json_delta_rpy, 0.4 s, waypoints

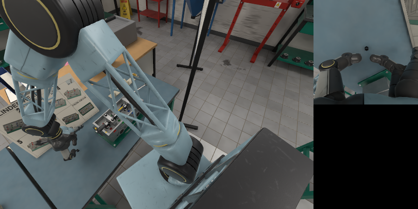R 479 360 51, -1 1 -100, 92 -40 -1, 20, tips 0 -23 157, 30 124 157, 0 21 160, -30 125 157. Base. Camera -1 158 780, 48 -37 -79, -61 -79 0

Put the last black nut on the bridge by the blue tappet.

{"arm": {"position": {"x": 6.8, "y": 2.1, "z": -41.7}, "rotation": {"roll": -0.3, "pitch": -0.4, "yaw": -0.5}, "grip": 0.14, "thumb": {"thumb_x": 0.0, "thumb_y": -0.3, "thumb_z": 0.1}, "index": {"index_x": 0.0, "index_y": 0.1, "index_z": -0.1}, "middle": {"middle_x": 0.0, "middle_y": 0.5, "middle_z": 0.2}, "ring": {"ring_x": 0.0, "ring_y": -0.2, "ring_z": 0.2}}}
